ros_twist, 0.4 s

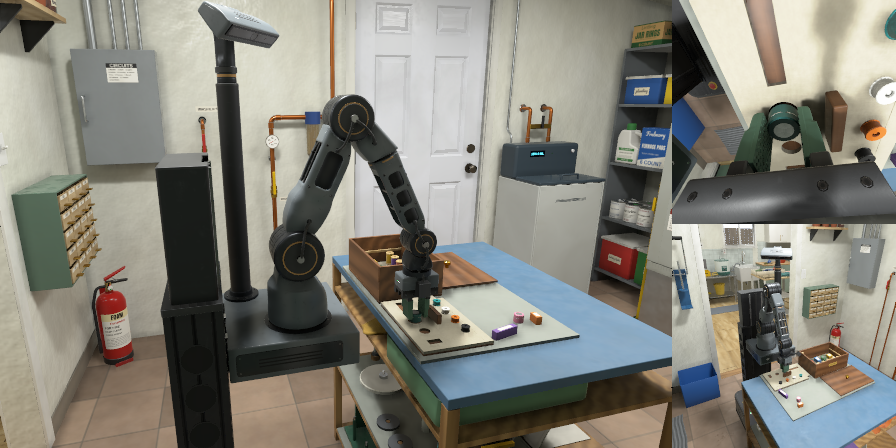R 357 -6 47, 0 0 -100, 100 1 0, 30. Base. Camera -107 -965 561, 25 93 -26, 96 -26 -1

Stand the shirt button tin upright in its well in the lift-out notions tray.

twist: {linear: {x: 0.000, y: 0.000, z: -0.021}, angular: {x: 0.00, y: 0.00, z: 0.00}}
gripper: {position: 0.000}
cmd_vel: {linear: {x: 0.000, y: 0.000}, angular: {z: 0.000}}
